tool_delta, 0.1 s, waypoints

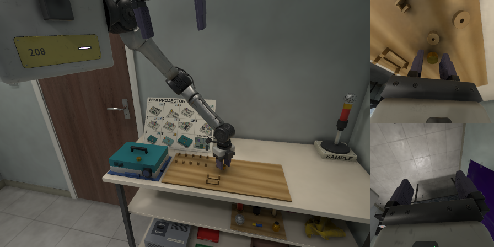R -21 -11 411, 13 99 8, 97 -11 -24, 94. L 166 598 824, 1 100 0, 86 -1 51, 37. Base. Camera 640, -2 41 91, 100 4 0

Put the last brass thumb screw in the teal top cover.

R500500500 L500501506501500500500 B500500500
